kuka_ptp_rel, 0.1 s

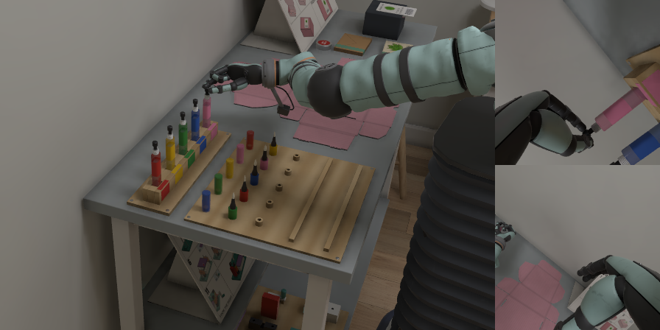R joints 116 76 -70 124 -123 106 -139, 419 -158 423, 0 0 -100, 100 0 0, 81, tips 13 -10 103, 18 89 104, 3 90 105. L joints 67 20 -78 66 17 -107 59, 643 155 124, 40 90 -15, -92 40 -6, 3, tips 13 -28 105, 14 -50 106, 6 -37 57. Torso joints 273. Base. Camera -19 1213 765, 39 -73 -56, -87 -50 5

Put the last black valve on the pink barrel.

L: PTP_REL {A1 0.19, A2 0.69, A3 0.88, A4 1.48, A5 0.58, A6 -0.54, A7 -0.49}
L: GRIP(8.6)
L: SET_thumb({thumb_x 0.0, thumb_y 3.1, thumb_z 0.0})
L: SET_index({index_x -0.5, index_y -3.6, index_z -0.1})
L: SET_middle({middle_x 0.0, middle_y 0.0, middle_z 1.0})
